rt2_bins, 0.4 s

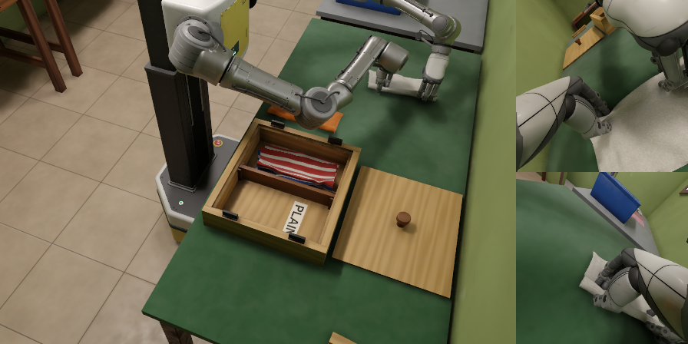R 593 237 20, 0 2 -100, -6 100 2, 17, tips 15 32 134, 25 65 136, 7 66 136, -11 63 132. L 747 250 20, 0 2 -100, -6 100 2, 14, tips 15 -32 135, 25 -61 136, 6 -65 136, -11 -66 131. Base. Camera 628 -1117 1064, -22 59 -77, 93 36 1

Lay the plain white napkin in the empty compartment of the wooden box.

0 128 130 128 128 128 128 249 129 132 129 128 122 128 128 122 128 128 122 127 127 130 128 128 128 128 255 129 122 128 128 133 127 128 134 128 128 133 128 128 128 128
